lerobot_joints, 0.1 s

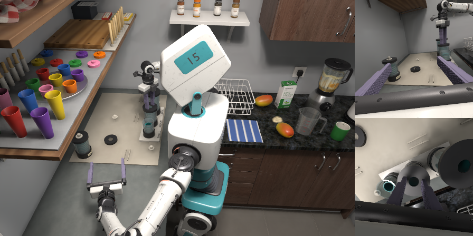R joints 96 68 -86 111 -85 97 61, 414 -330 171, 1 0 -100, -31 -95 0, 40. L joints 90 83 -128 118 -146 -39 -151, 421 173 189, 47 -88 0, -88 -47 -1, 128. Torso joints 397. Base. Camera -104 816 1105, 22 -74 -64, -96 -30 1
{"right_j1.pos": 95.9, "right_j2.pos": 67.9, "right_j3.pos": -86.4, "right_j4.pos": 111.0, "right_j5.pos": -84.9, "right_j6.pos": 97.5, "right_j7.pos": 61.5, "right_grip.pos": 32, "left_j1.pos": 89.6, "left_j2.pos": 83.2, "left_j3.pos": -128.0, "left_j4.pos": 117.8, "left_j5.pos": -145.6, "left_j6.pos": -38.9, "left_j7.pos": -151.4, "left_grip.pos": 100, "t1.pos": 397.4, "forward.pos": 0.0, "left.pos": 0.0, "turn_left.pos": 0.0}

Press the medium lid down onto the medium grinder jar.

{"right_j1.pos": 93.9, "right_j2.pos": 68.1, "right_j3.pos": -87.5, "right_j4.pos": 111.1, "right_j5.pos": -86.4, "right_j6.pos": 95.3, "right_j7.pos": 61.1, "right_grip.pos": 32, "left_j1.pos": 89.6, "left_j2.pos": 82.7, "left_j3.pos": -127.9, "left_j4.pos": 117.7, "left_j5.pos": -145.3, "left_j6.pos": -38.6, "left_j7.pos": -151.3, "left_grip.pos": 100, "t1.pos": 396.5, "forward.pos": 0.0, "left.pos": 0.1, "turn_left.pos": 0.0}
